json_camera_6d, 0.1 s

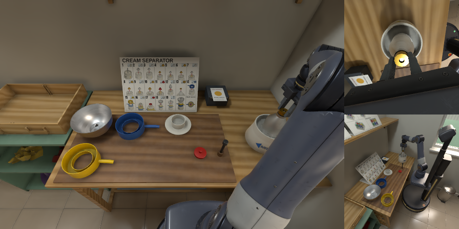R 452 -16 634, -1 67 74, 13 74 -66, 31. Base. Head 0 48. Camera 680, 0 -67 -74
{"arm": {"position": [0.452, -0.016, 0.634], "rotation": [0.992, -0.088, 0.091, 0.126, 0.739, -0.662], "gripper": 0.031}, "base": [0.000, 0.000, 0.000], "head": [0.003, 0.837]}

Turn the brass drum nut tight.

{"arm": {"position": [0.452, -0.015, 0.634], "rotation": [0.938, 0.262, -0.226, -0.346, 0.693, -0.632], "gripper": 0.000}, "base": [0.000, 0.000, 0.000], "head": [0.004, 0.837]}
